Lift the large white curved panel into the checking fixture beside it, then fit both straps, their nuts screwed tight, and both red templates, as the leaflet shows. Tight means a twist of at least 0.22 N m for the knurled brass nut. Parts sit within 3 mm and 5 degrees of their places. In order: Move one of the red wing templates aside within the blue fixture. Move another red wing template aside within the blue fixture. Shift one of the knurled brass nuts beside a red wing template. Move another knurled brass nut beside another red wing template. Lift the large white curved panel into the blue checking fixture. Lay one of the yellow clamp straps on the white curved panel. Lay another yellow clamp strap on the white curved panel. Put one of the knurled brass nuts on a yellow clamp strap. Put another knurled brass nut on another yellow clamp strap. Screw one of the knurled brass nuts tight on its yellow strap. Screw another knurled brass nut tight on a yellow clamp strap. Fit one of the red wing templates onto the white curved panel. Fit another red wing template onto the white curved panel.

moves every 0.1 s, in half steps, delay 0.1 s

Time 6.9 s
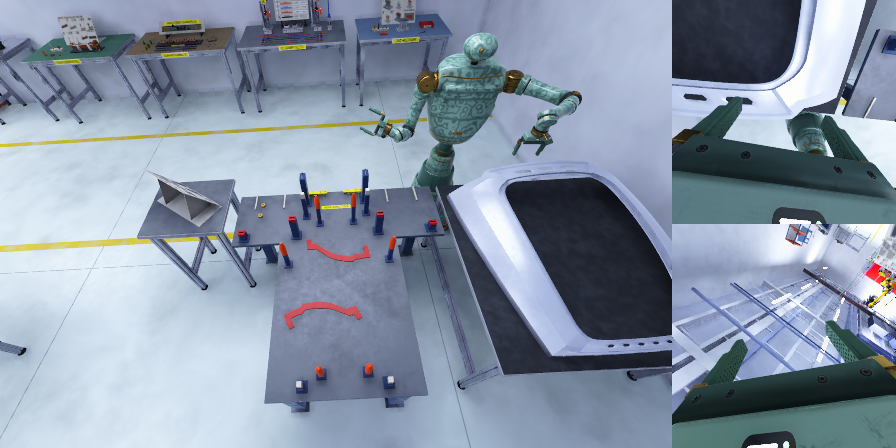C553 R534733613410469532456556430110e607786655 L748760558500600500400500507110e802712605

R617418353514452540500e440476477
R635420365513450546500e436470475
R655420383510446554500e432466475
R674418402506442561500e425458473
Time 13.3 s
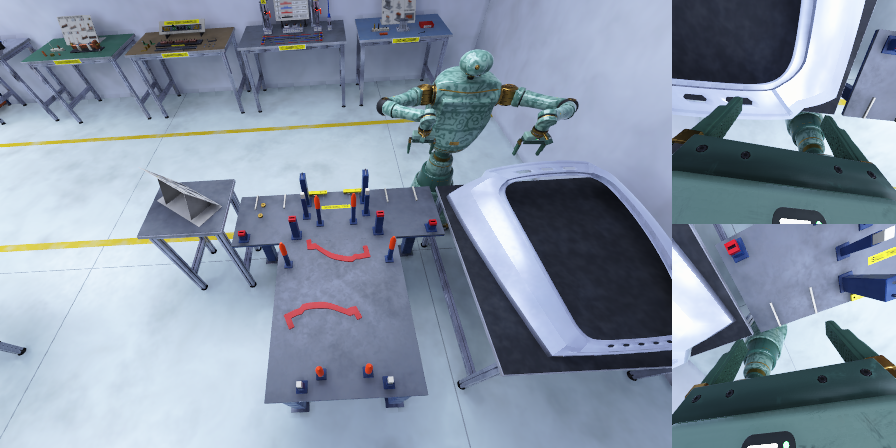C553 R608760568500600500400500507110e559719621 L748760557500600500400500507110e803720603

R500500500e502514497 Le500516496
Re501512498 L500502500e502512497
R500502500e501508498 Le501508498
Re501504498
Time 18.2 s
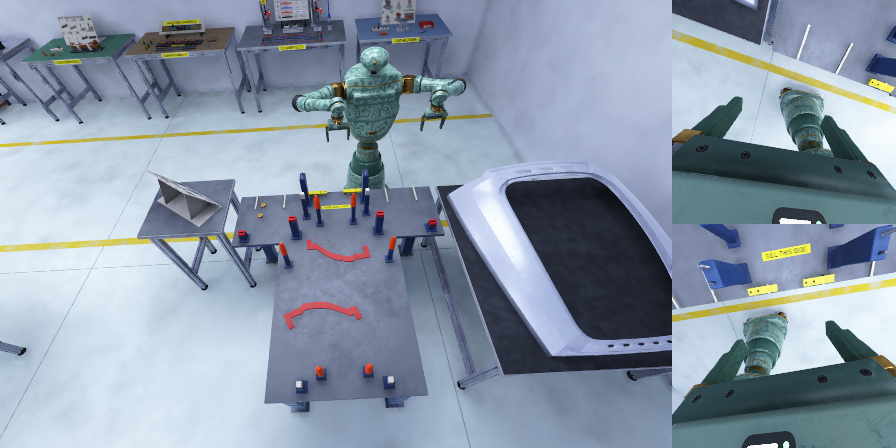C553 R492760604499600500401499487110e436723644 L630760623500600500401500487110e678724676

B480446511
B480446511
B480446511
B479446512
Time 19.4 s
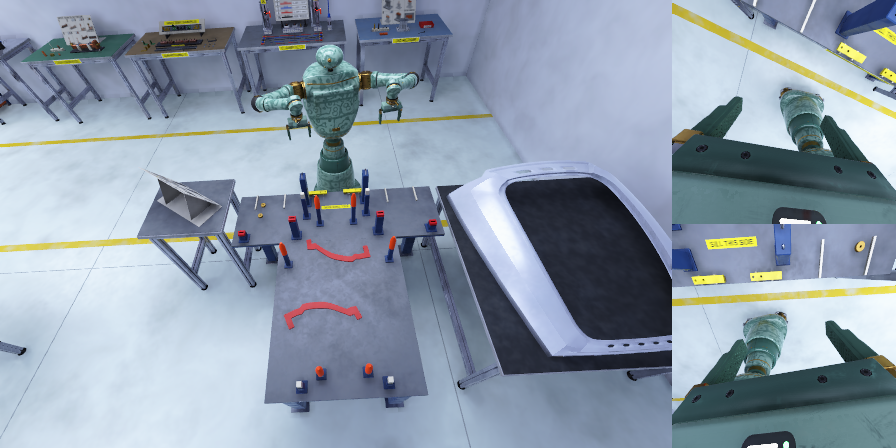C553 R434760613500600500403500477110e374723647 L570760645500600500403500477110e611724703

B482454510
B483455510
B483456510
B484457509
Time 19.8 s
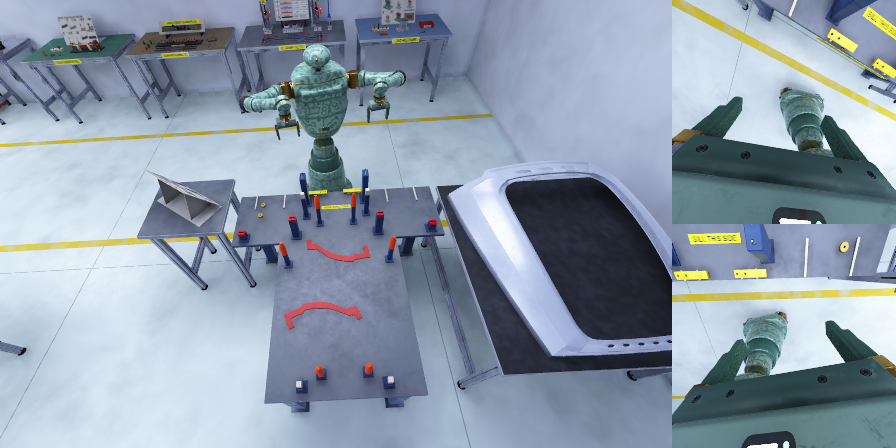C553 R415760614500600500403500474110e352723647 L550760651500600500403500474110e587724711

B484458509
B485460508
B486462508
B486464508
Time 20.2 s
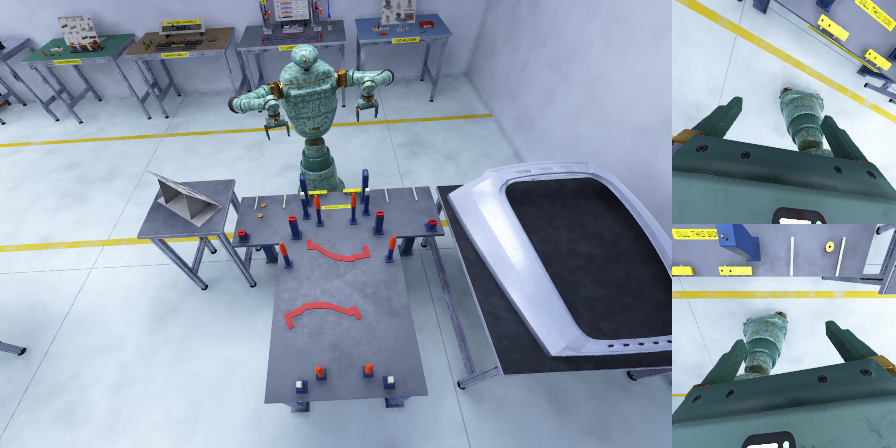C553 R401760615500600500404500472110e340723646 L536760655500600500404500472110e574724715

B486465508
B487467507
B488469507
B489470506
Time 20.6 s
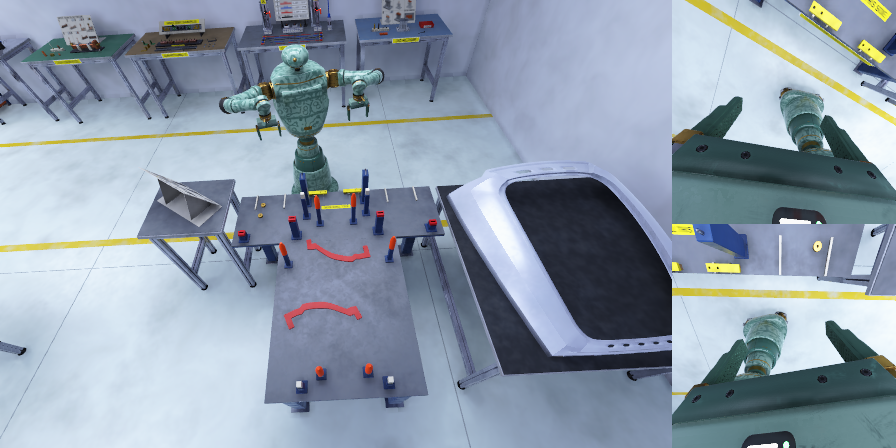C553 R389760616500600500405500470110e326723645 L522760658500600500405500470110e558724719

B490472506
B490474505
B491476505
B491478505
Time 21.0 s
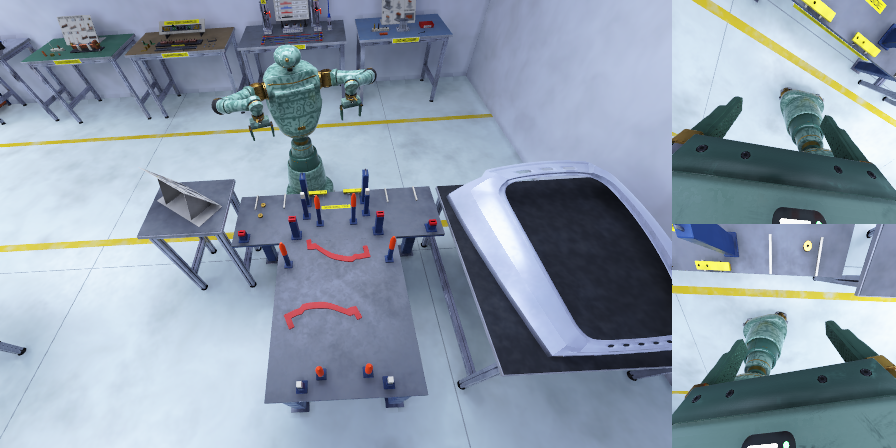C553 R379760615500600500405500468110e315723644 L511760660500600500405500468110e546724722

B492480504
B493482504
B494485504
B495487503
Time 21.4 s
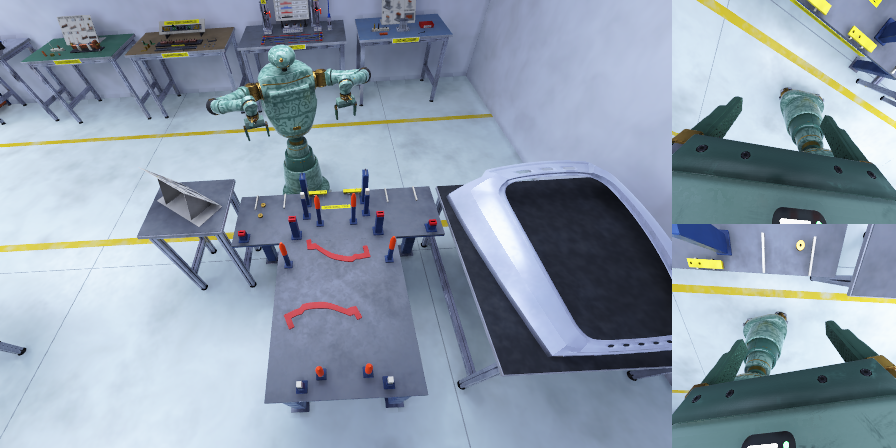C553 R371760615500600500406500467110e306723643 L503760662500600500406500467110e535724725

B496489502
B496490502
B497493501
B498495501
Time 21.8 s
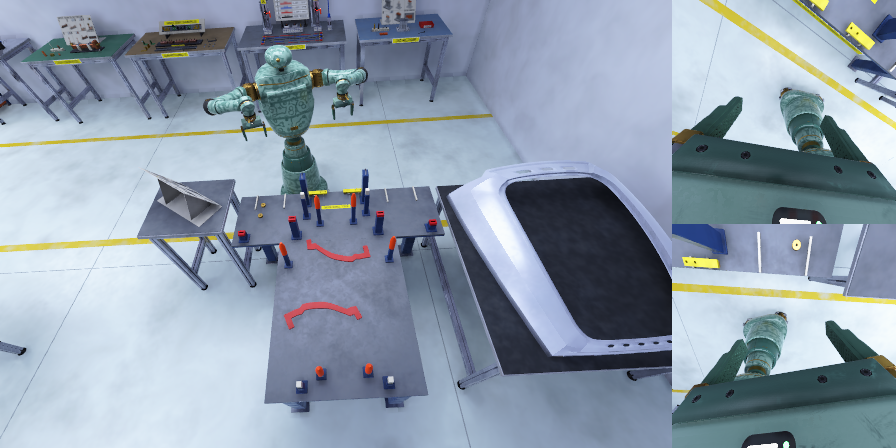C553 R367760615500600500406500466110e303723643 L499760663500600500406500466110e532724726

hold
B500499501
B500498500
B498496500
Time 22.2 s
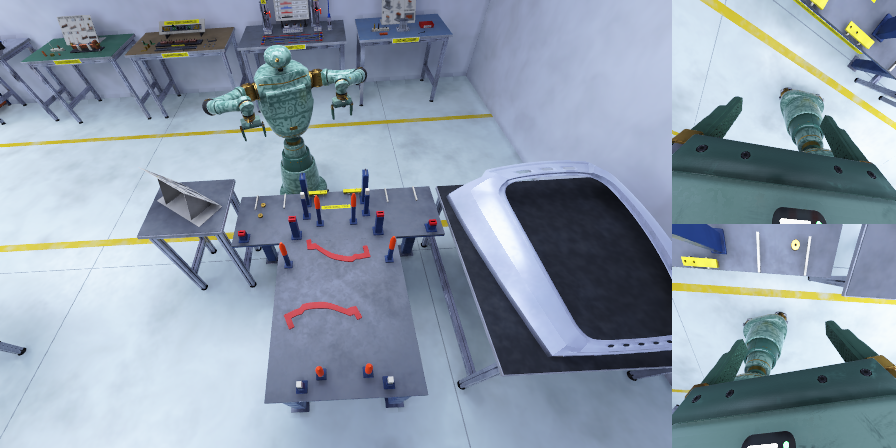C553 R367760615500600500406500466110e301723643 L499760663500600500406500466110e530724726

B497494501
B497492502
B497490502
B495488502
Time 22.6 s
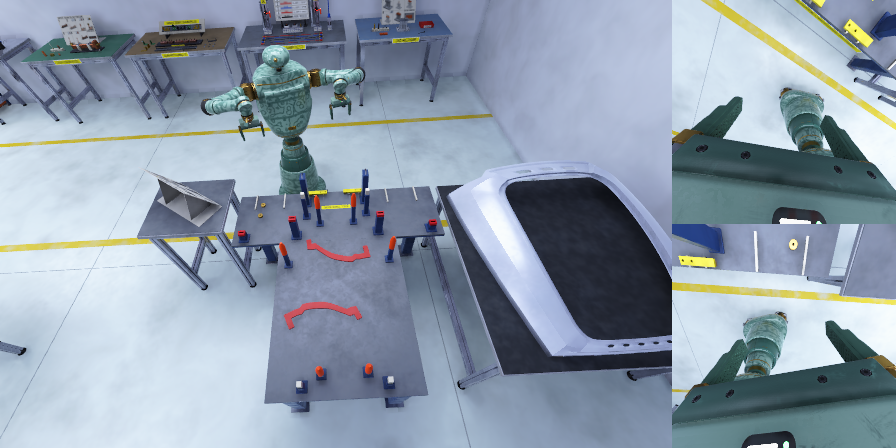C553 R364760616500600500406500466110e299723643 L496760664500600500406500466110e528724726

B494486503
B494483503
B493481503
L498500499 B492480504
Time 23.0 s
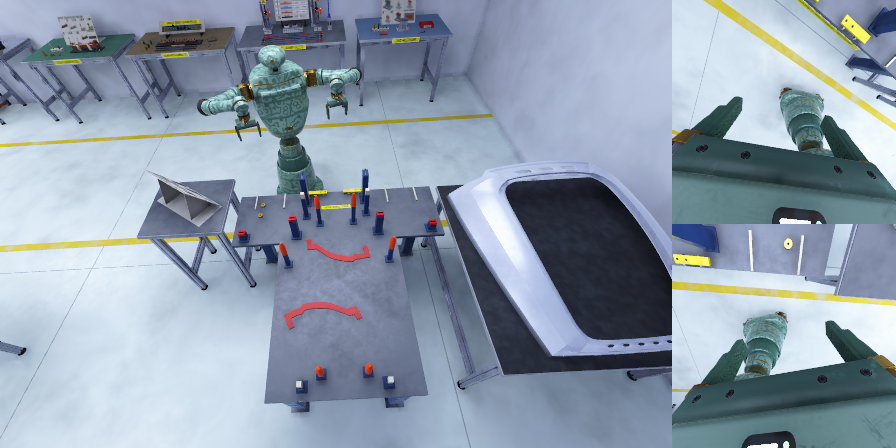C553 R358760615500600500406499465110e294723642 L489760665500600500406500465110e522724728

B491478505
B490476505
B490474505
B489471505
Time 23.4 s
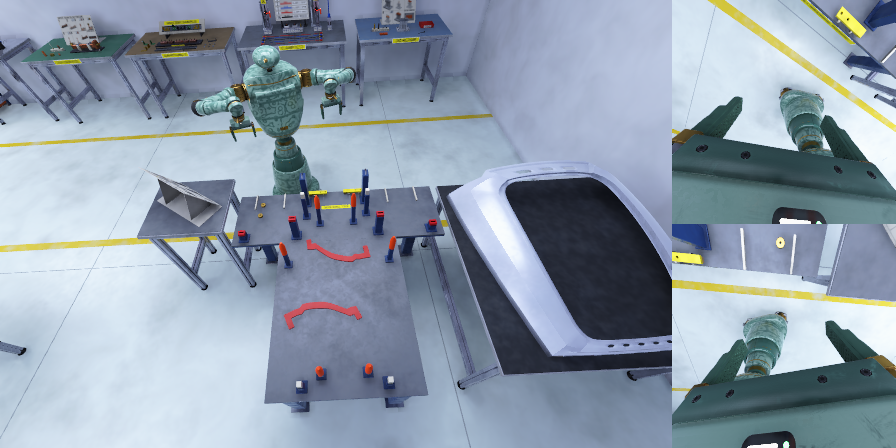C553 R350760615500600500407499464110e285723641 L480760666500600500407500464110e512724730

B488469505
B488468506
B487467507
B486465507
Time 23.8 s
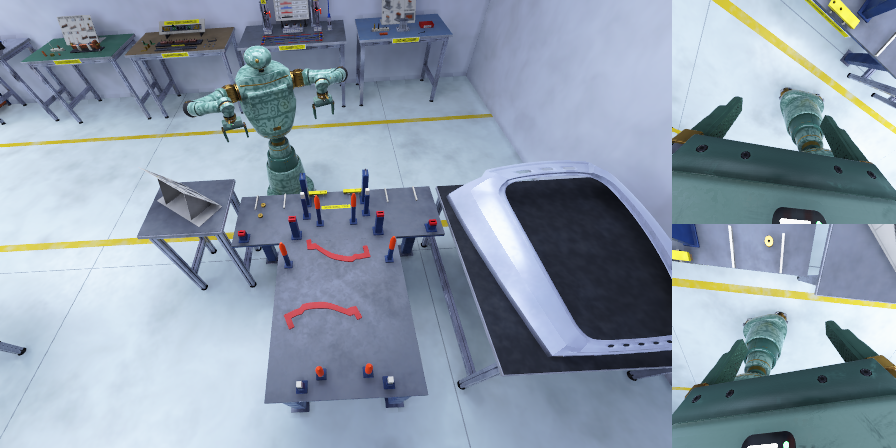C553 R338760615500600500407500462110e273723639 L467760668500600500407500462110e498724732

B486463507
B486461507
B485460507
B484459507
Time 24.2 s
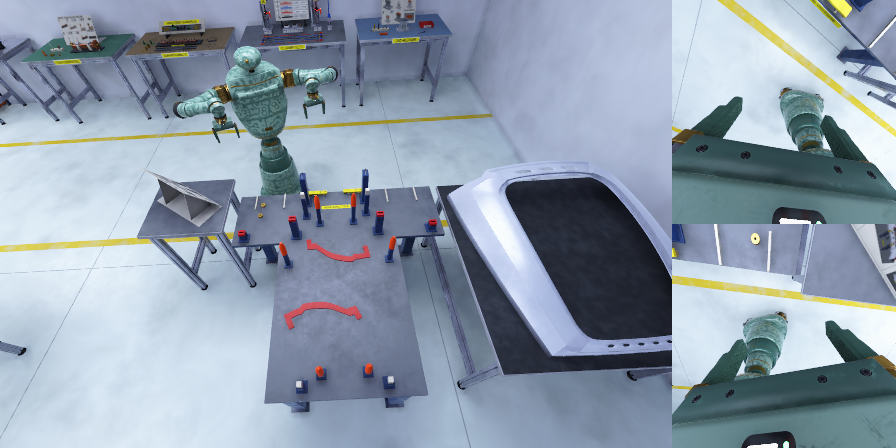C553 R323760614500600500408500460110e259723637 L452760669500600500408500460110e482724734

B483457508
B483456509
B483455509
B482454509
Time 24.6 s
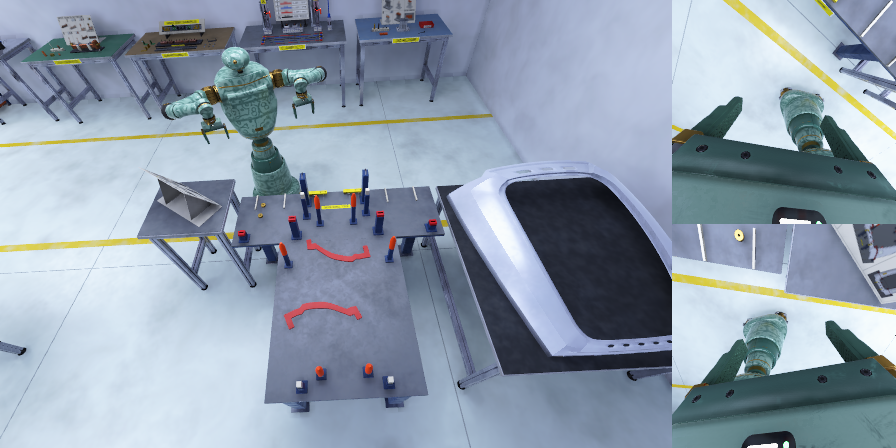C553 R307760613500600500409499458110e242723634 L434760671500600500409500458110e463724736

B482453508
B481451509
B481451509
B481450510
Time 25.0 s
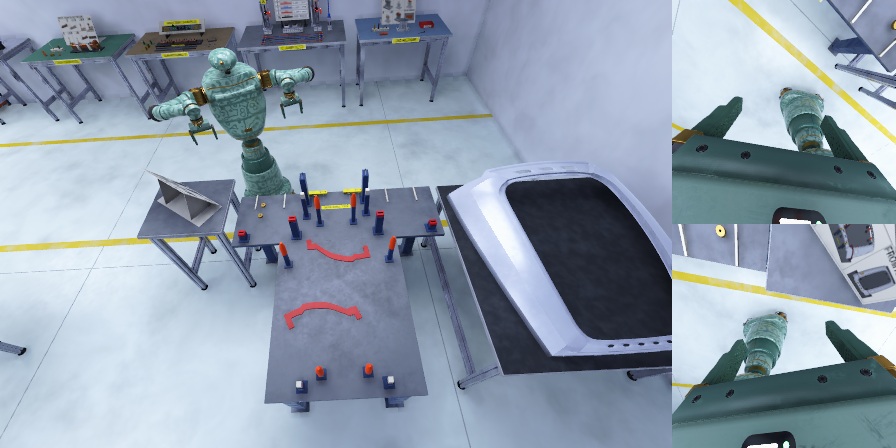C553 R289760611500600500410500456110e223723631 L415760673500600500410500456110e442724738

B481449510
B480448510
B480448509
B480447510
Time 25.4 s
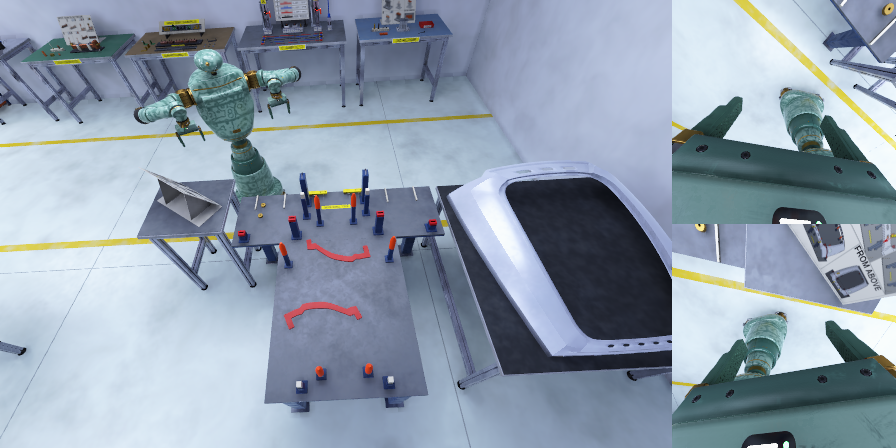C553 R270760608500600500412500453110e204723626 L394760674500600500412500453110e419724740

B480446510
B479446510
B479446510
B479446510
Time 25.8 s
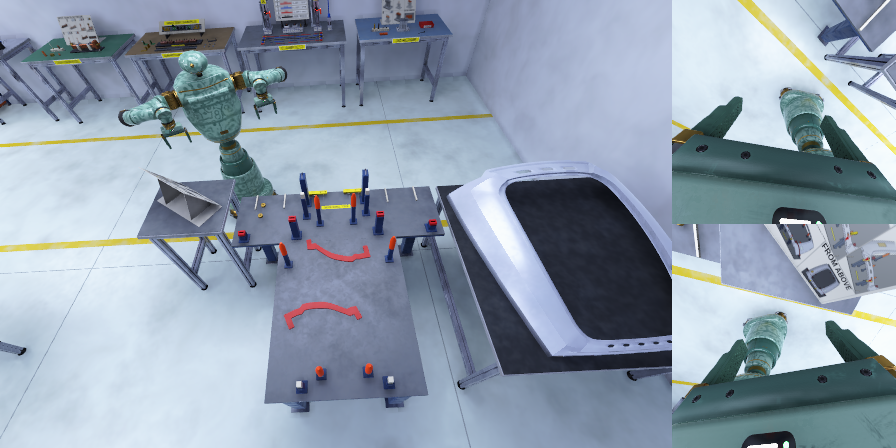C553 R250761605500600500413500451110e183723621 L371760674500600500413500451110e395724741

B479446510
B480447510
B480446510
B479446510
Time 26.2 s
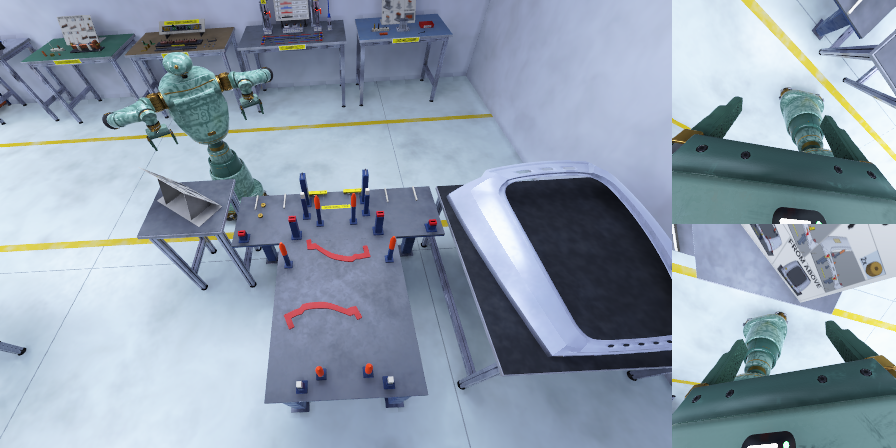C553 R229760601500600500415500448110e163723615 L349760674500600500415500448110e371724742

B479447510
B480447510
B480447510
B480448510
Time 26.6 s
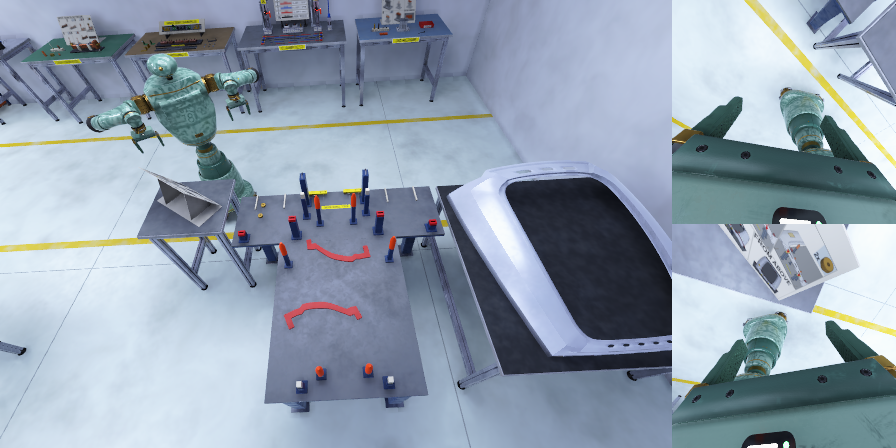C553 R209760596500600500416500446110e142723609 L327760673500600500416500446110e347724741

B481449510
B481449510
B481450509
B481451509
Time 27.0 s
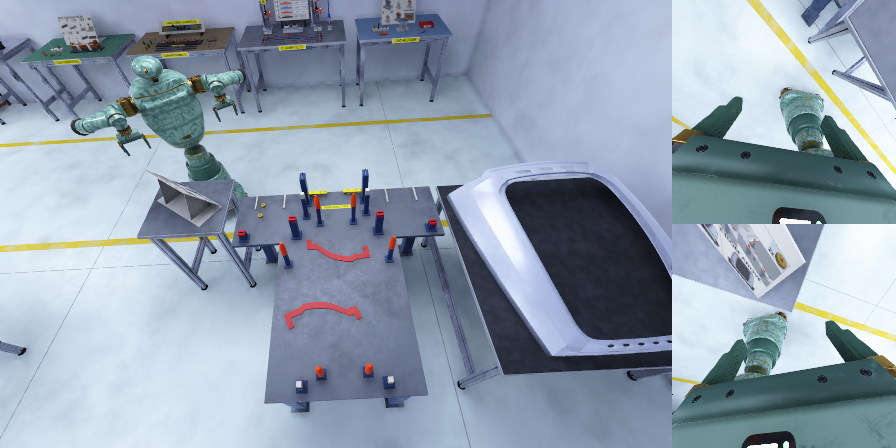C553 R191760591500600500418499443110e123723602 L306760671500600500418500443110e324724740

B481452509
B482452509
B482454509
B483455509
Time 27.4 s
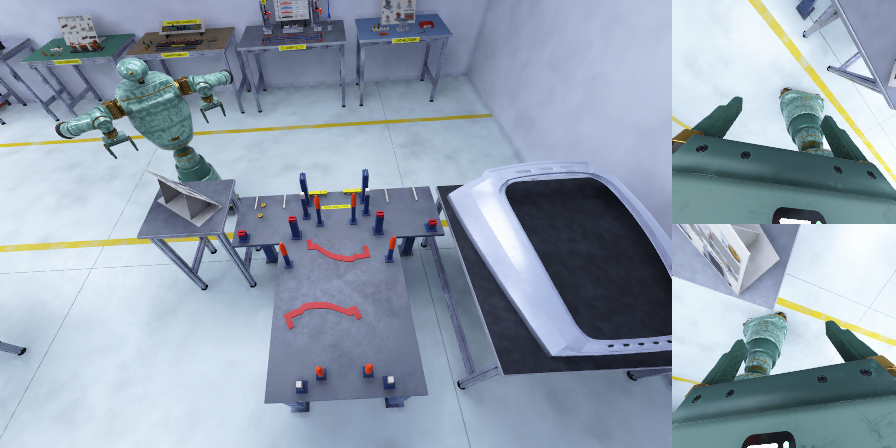C553 R173760586500600500419500441110e105723595 L286760669500600500419500441110e302724739

B483456508
B484458508
B484459507
B485460507
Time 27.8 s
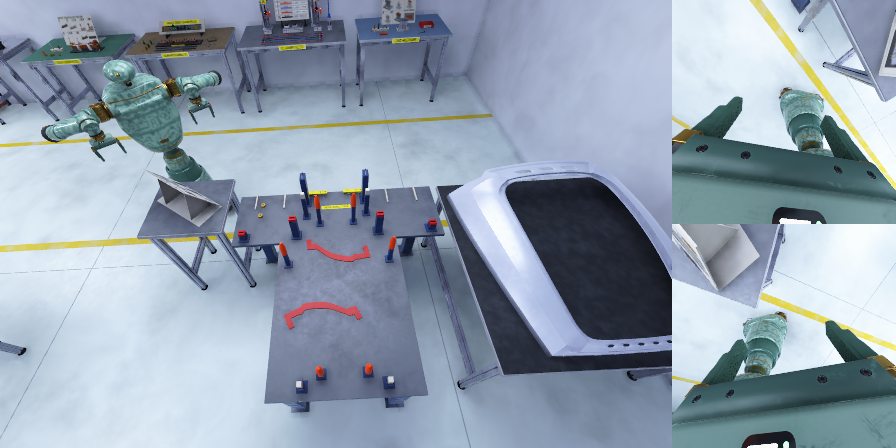C553 R157760581500600500421500439110e089723588 L268760667500600500421500439110e282724737

B485462507
B486464507
B487466507
B487467506
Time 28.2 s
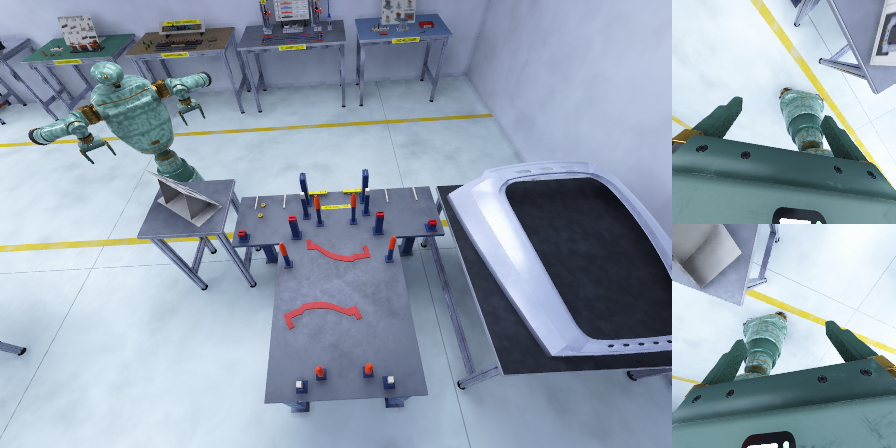C553 R144760577500600500422500437110e075723582 L253760664500600500422500438110e265724735

B488468506
B489470506
B489472505
B490474504
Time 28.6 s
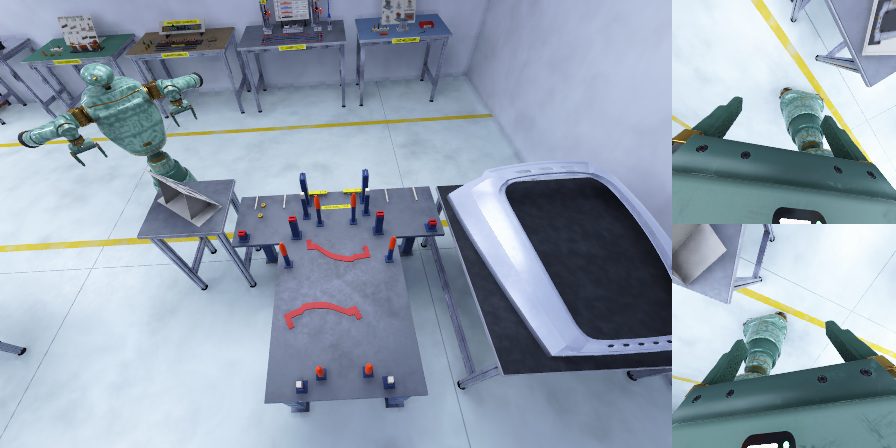C553 R132760573500600500423500436110e063723577 L240760662500600500423500436110e251724733

B491476505
B491479504
B492480504
B493482503
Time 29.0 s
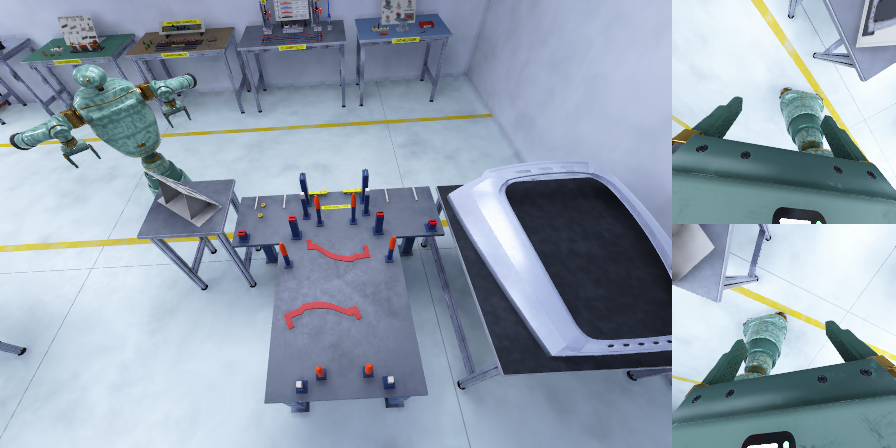C553 R124761570500600500424500435110e054723573 L231760660500600500424500435110e240724731

B494484503
B495486503
B495488503
B496491502
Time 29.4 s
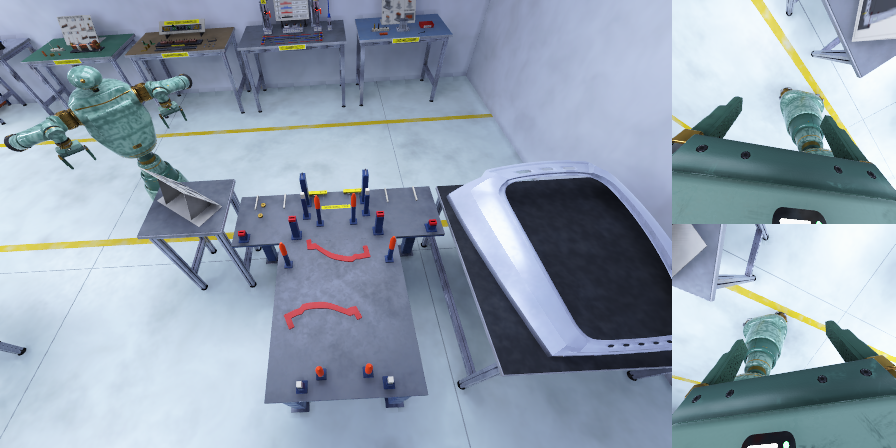C553 R119760567500600500424500434110e049723570 L225760659500600500424500434110e232724730

B497493501
B498495501
B499497500
hold
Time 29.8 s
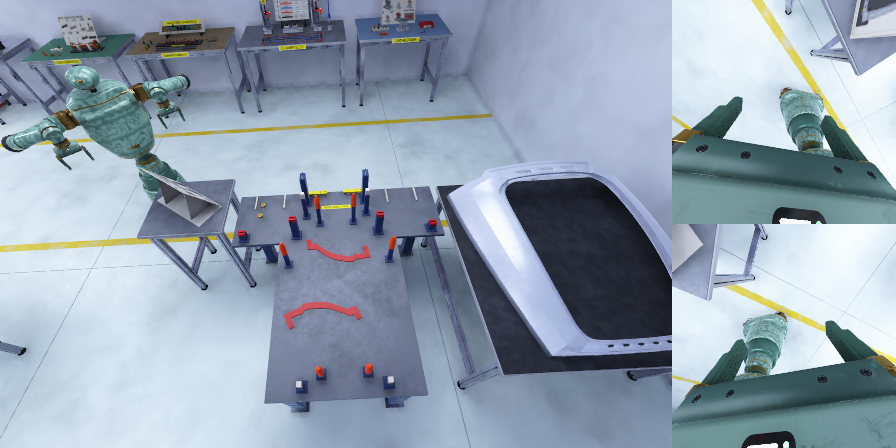C553 R116760567500600500425500434110e046723569 L222760659500600500425500434110e229724729

B501498501
B502496502
B503494502
B504492502
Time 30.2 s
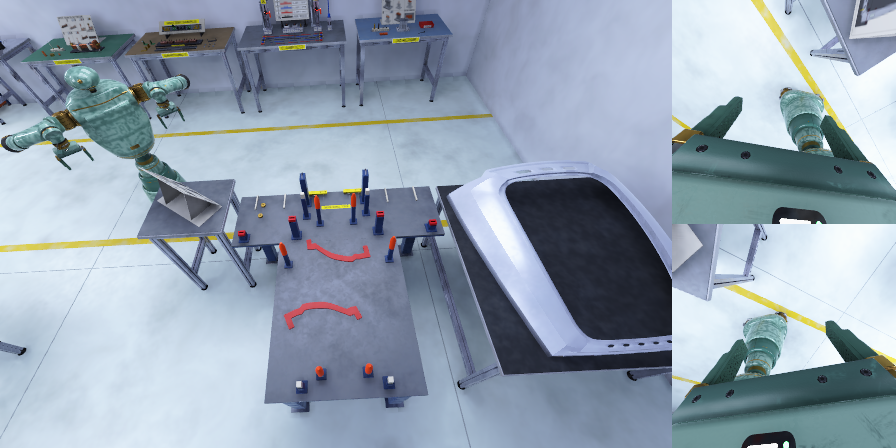C553 R116760566500600500425499434110e046723567 L222760658500600500425500434110e228724728

B506490503
B508487504
B509485505
B510483506
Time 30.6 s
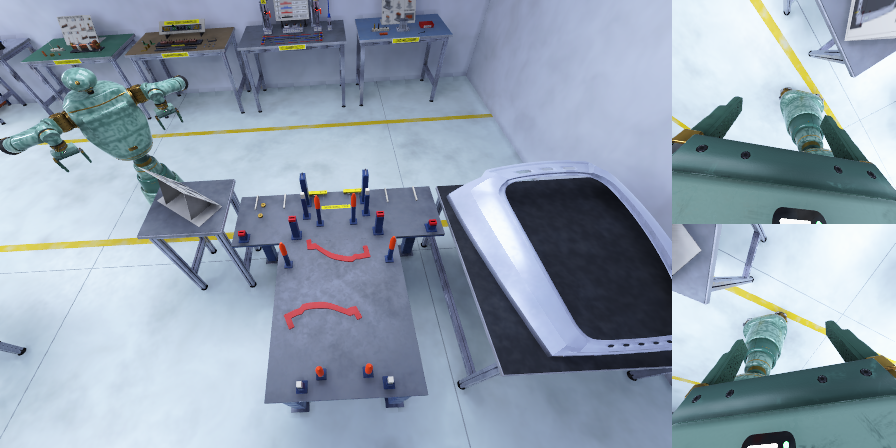C553 R116760561500600500426499433110e045723562 L220760654500600500425500433110e226724725

B511481506
B512478507
B513476508
B514474508
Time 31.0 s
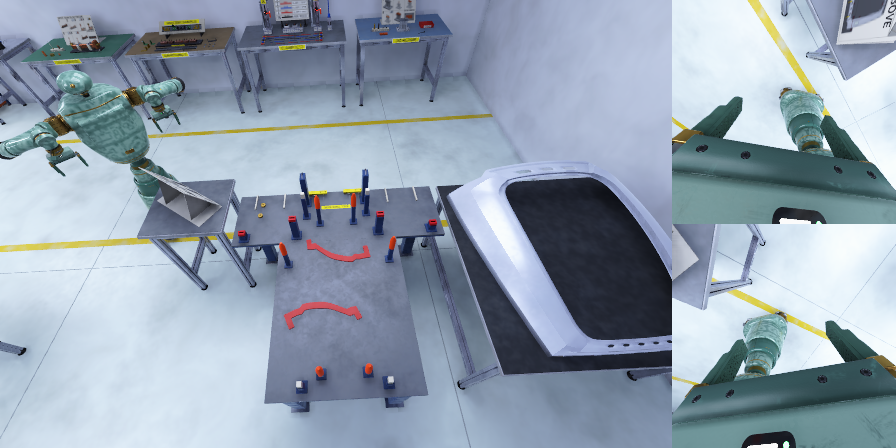C553 R115760552500600500427499432110e044723553 L218760648500600500427500432110e223724719

B516472508
B517470509
B518469511
B519467511
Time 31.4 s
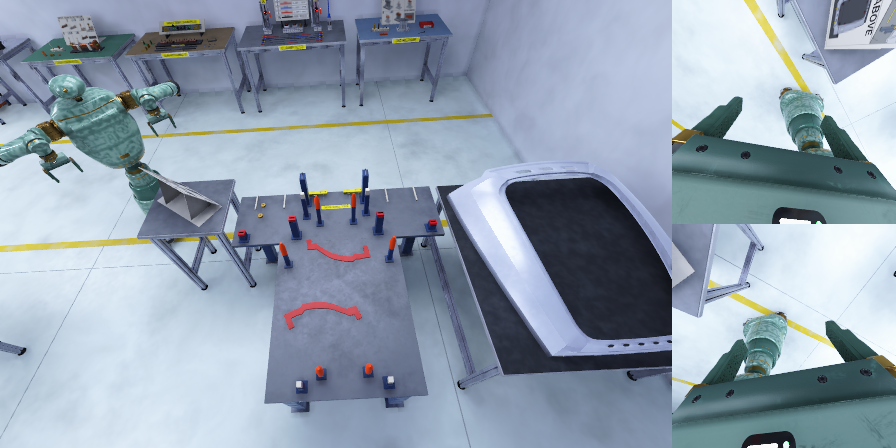C553 R114760539500600500429499430110e043723539 L214760637500600500429500430110e218724709

B520465511
B522462512
B523461513
B523460513
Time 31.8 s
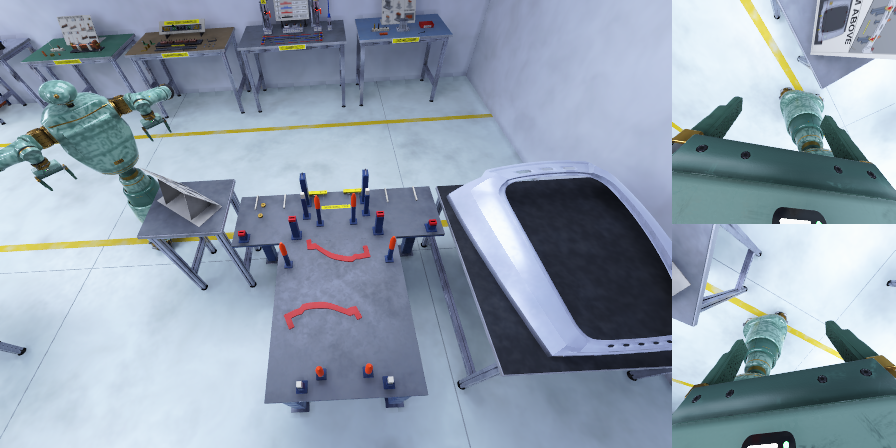C553 R114760524500600500431499428110e043723521 L210760625500600500431500428110e212724697

B524458513
B525457514
B526455515
B526454515
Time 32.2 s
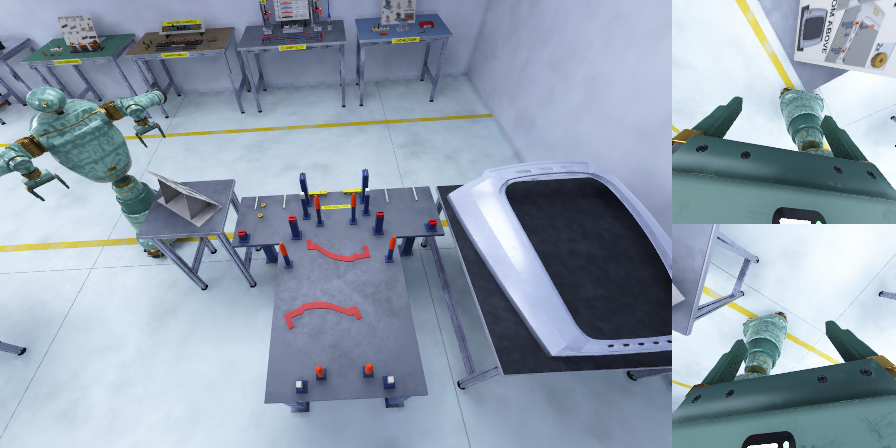C553 R114760505500600500434500425110e044723500 L207760610500600500434500425110e205724683

B527452515
B528452515
B529451516
B529450516
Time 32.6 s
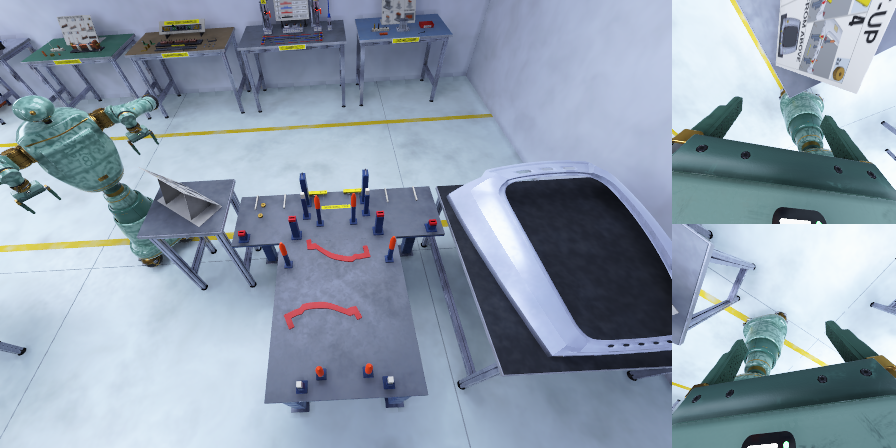C553 R115760484500600500437500422110e045723476 L203760593500600500437500422110e198724666

B530449516
B530448517
B531447517
B531446517
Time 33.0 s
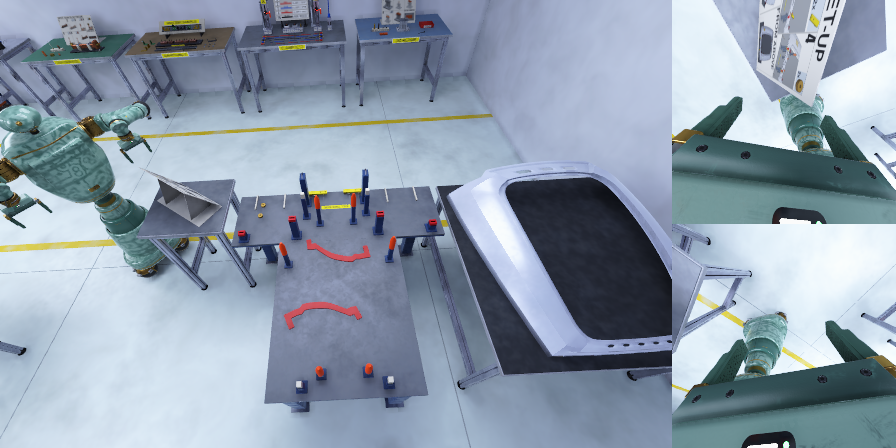C553 R118760461500600500441500419110e048723450 L200760575500600500441500419110e192724647

B531446517
B531446518
B532446518
B532445518
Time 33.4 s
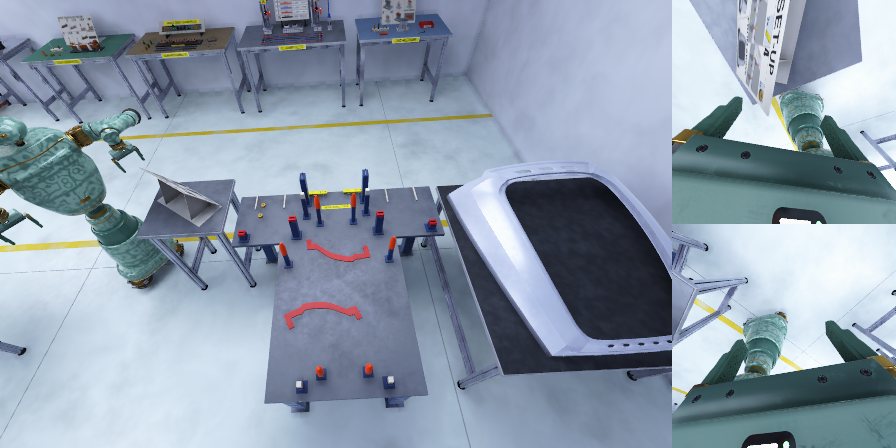C553 R121760438500600500446499416110e052723423 L197760555500600500446500416110e186724627

B531446517
B532446517
B532445518
B532445518
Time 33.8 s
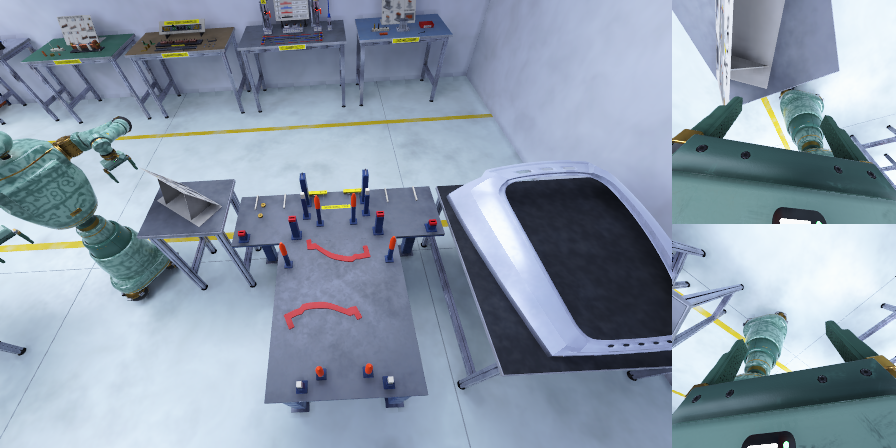C553 R126760414500600500450500413110e058723396 L196760535500600500450500413110e181724607

B531446517
B531446517
B531447517
B531448517
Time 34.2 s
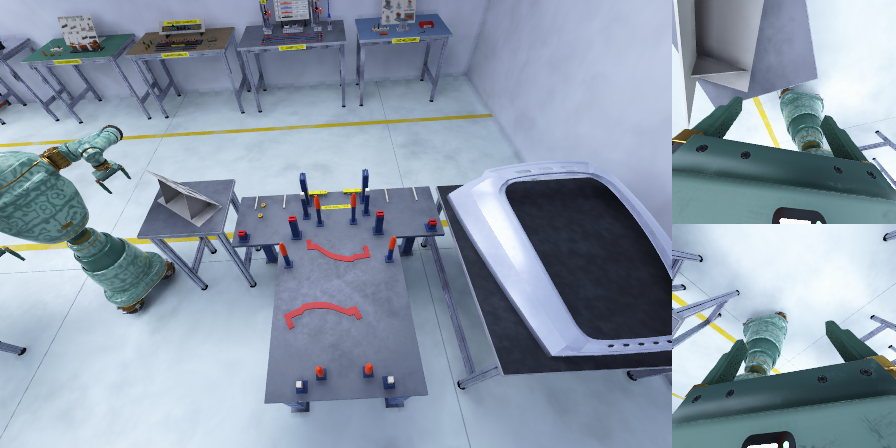C553 R132760391500600500454500411110e065723369 L196760516500600500454500411110e177724586

B530448517
B530448517
B529449516
B528451516
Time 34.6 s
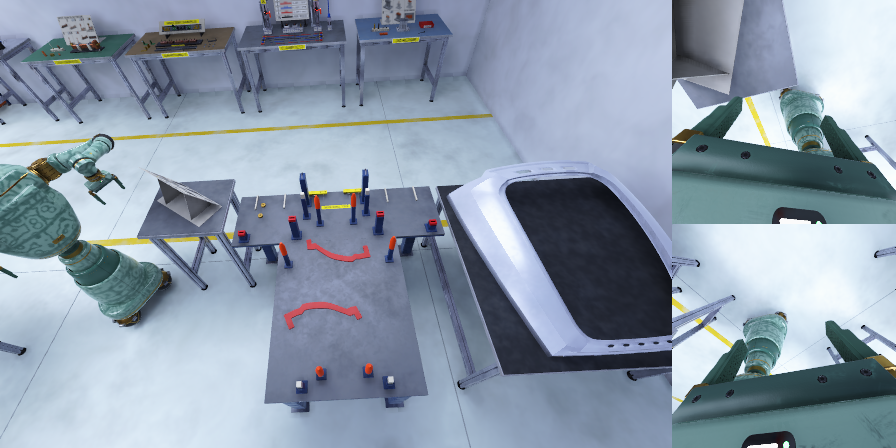C553 R139760369500600500459500409110e073723344 L197760497500600500459500409110e174724566

B528452516
B528453515
B527453515
B525455514
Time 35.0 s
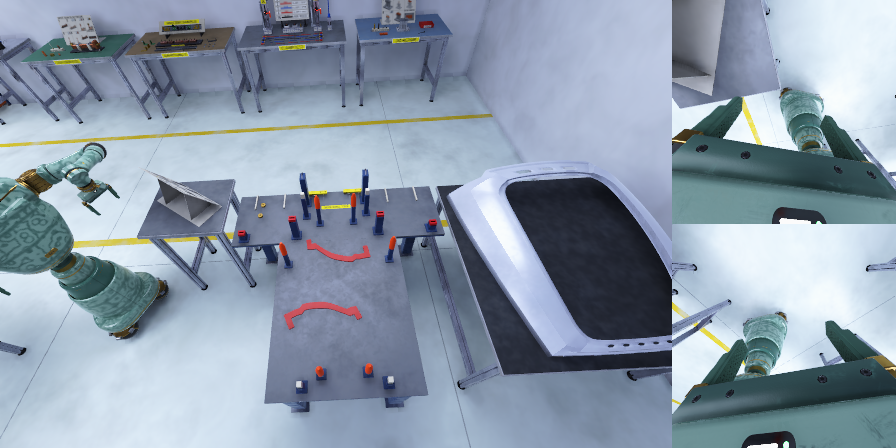C553 R147760349500600500463500407110e082723321 L198760479500600500463500407110e173724547

B525457514
B524459513
B523459513
B522461512
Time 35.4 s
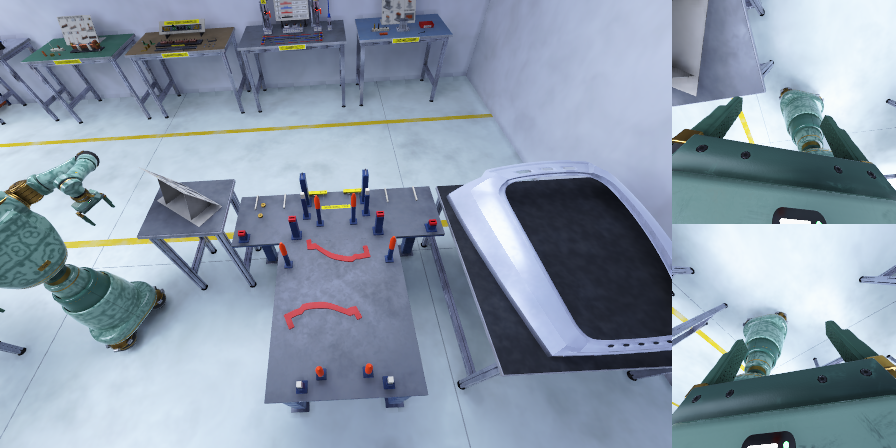C553 R154760332500600500467500406110e090723301 L200760464500600500467500406110e172724530

B522463512
B520465511
B519466511
B518468510
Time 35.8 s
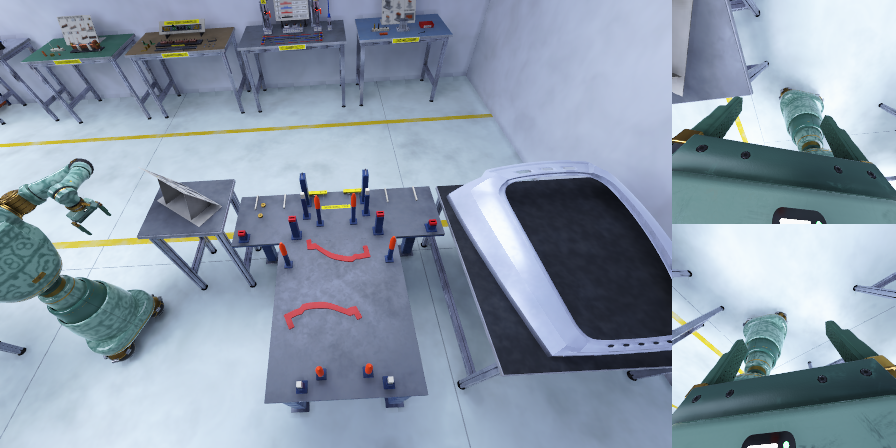C553 R161760317500600500470500405110e098723283 L203761450500600500470500405110e172724516

B517470510
B516473509
B515475508
B514476508
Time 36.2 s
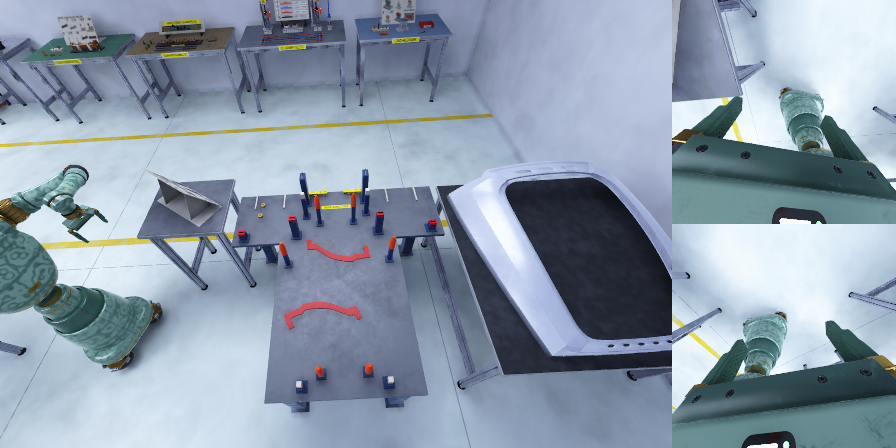C553 R166760305500600500473500404110e105723270 L205760440500600500473500404110e172724504

B512478507
B511480506
B510483505
B509485505
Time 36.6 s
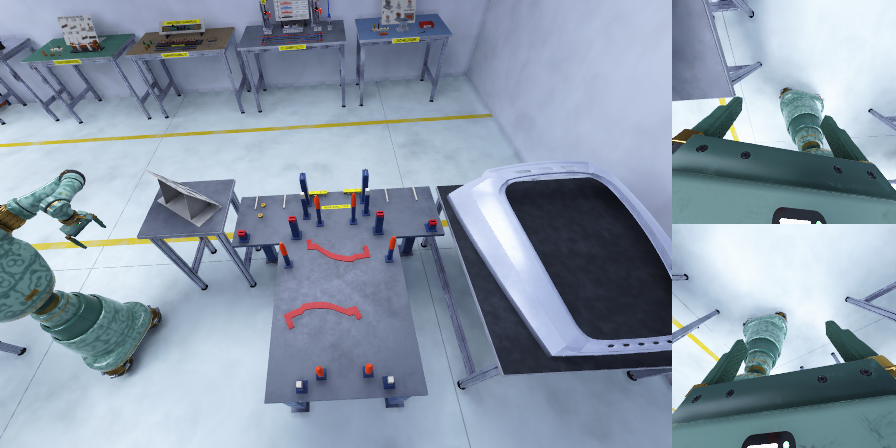C553 R171760297500600500475500403110e111723260 L206760432500600500475500403110e172724495

B507487504
B506490504
B505492503
B503494502
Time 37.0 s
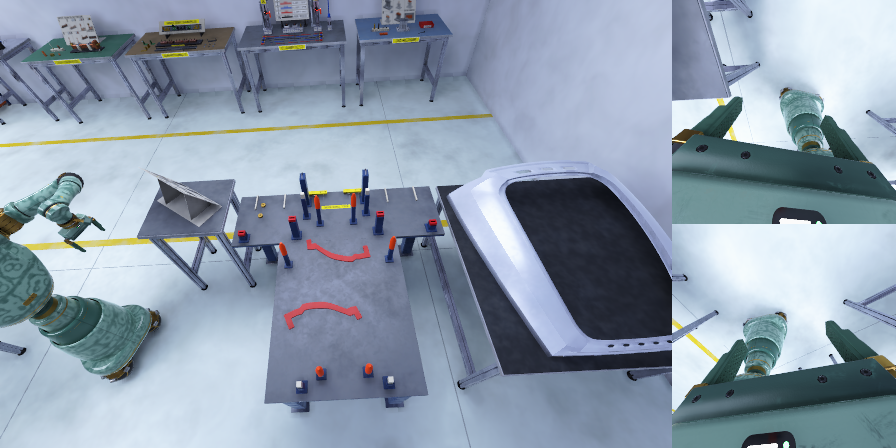C553 R174760292500600500476500403110e114723254 L207760428500600500476500403110e173724490

B502496501
hold
hold
B501500500
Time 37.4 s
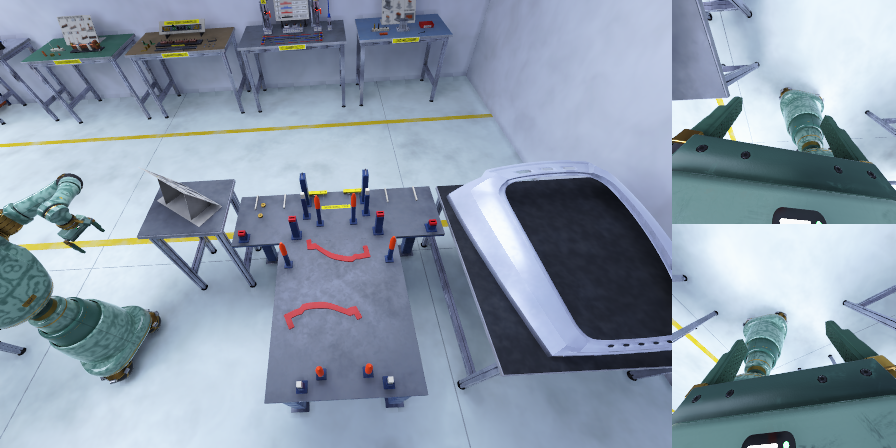C553 R174760291500600500476500403110e115723252 L208760427500600500476500403110e173724489

B502501500
B503501500
B504501501
B505501501
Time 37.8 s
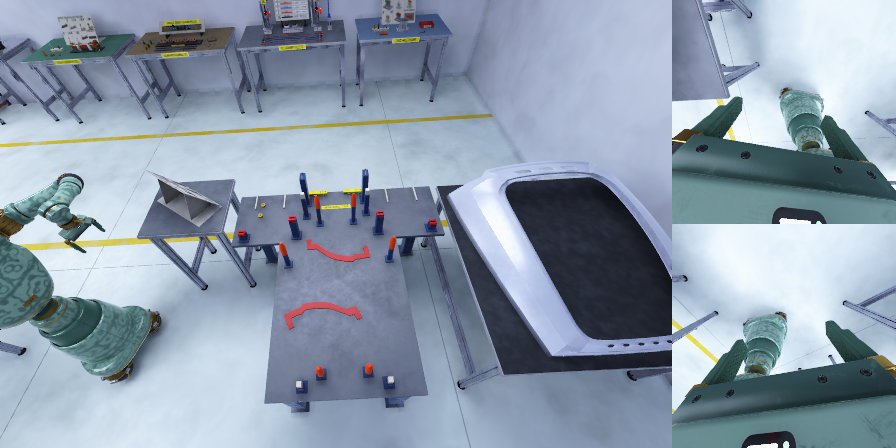C553 R175760291500600500476500403110e116723252 L209760427500600500476500403110e174724489

B506501501
B507501501
B508501501
B508501501
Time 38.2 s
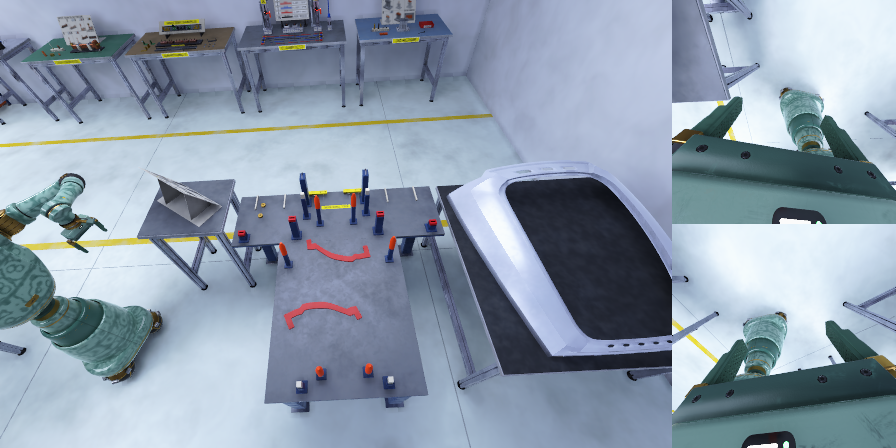C553 R178760291500600500476500403110e119723252 L211760427500600500476500403110e176724489

B509502502
B510502502
B512502502
B512502502
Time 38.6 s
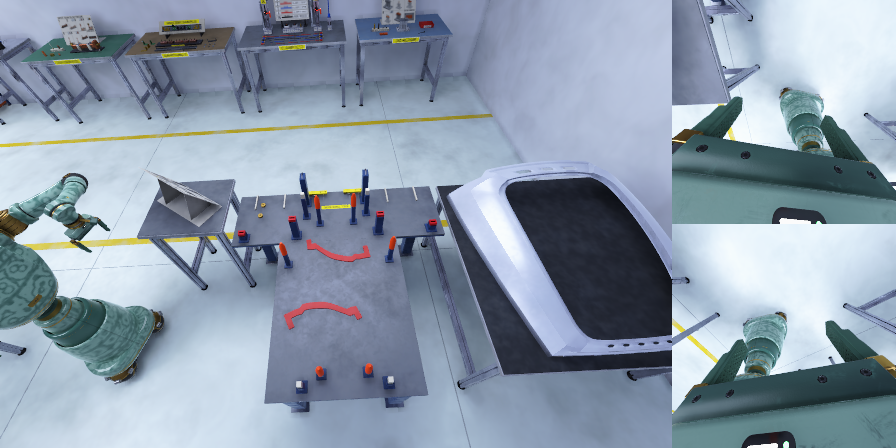C553 R183760292500600500477500403110e123723252 L215760428500600500477500403110e179724489

B513502502
B514502502
B515503502
B515503502
